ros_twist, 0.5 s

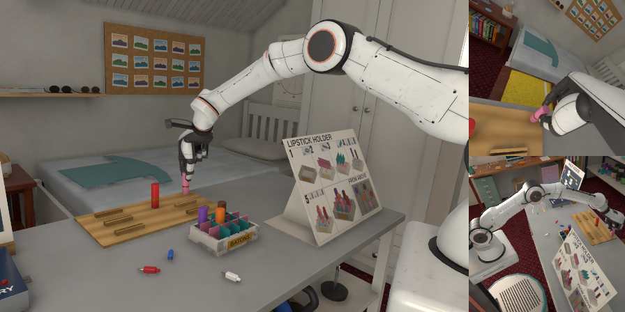R 869 -246 81, 3 -3 -100, 79 -62 4, 2, tips 21 52 175, 27 92 178, 4 59 95, -16 58 87, -31 57 78. Base. Camera 182 628 432, 49 -84 -24, -86 -51 7

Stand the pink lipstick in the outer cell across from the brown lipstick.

twist: {linear: {x: 0.000, y: 0.000, z: 0.040}, angular: {x: 0.00, y: 0.00, z: 0.00}}
gripper: {position: 0.000}
thumb: {thumb_x: -0.002, thumb_y: 0.003, thumb_z: 0.000}
index: {index_x: -0.004, index_y: 0.000, index_z: 0.000}
middle: {middle_x: 0.006, middle_y: 0.005, middle_z: -0.008}
ring: {ring_x: 0.003, ring_y: 0.002, ring_z: -0.010}
little: {little_x: -0.003, little_y: 0.004, little_z: -0.011}
cmd_vel: {linear: {x: 0.000, y: 0.000}, angular: {z: 0.000}}
